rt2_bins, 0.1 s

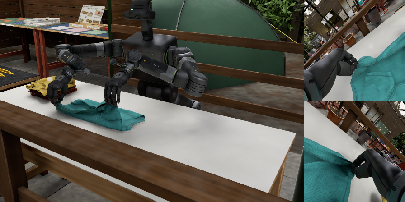R 646 -146 46, 22 0 -98, 98 0 22, 0, tips 17 49 120, 16 62 126, 4 56 125, -13 52 122, -28 54 109. L 602 151 104, 24 0 -97, -97 0 -24, 0, tips 18 -54 119, 23 -60 127, 4 -51 123, -13 -49 122, -27 -50 110. Base. Camera 1557 983 600, -78 -51 -36, -55 84 1

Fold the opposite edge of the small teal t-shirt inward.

0 128 128 128 128 127 128 255 128 128 128 128 128 128 128 128 128 128 128 128 128 128 128 127 128 127 128 127 128 255 128 128 128 128 128 128 128 128 128 128 128 128 128 128 128 128 128 128
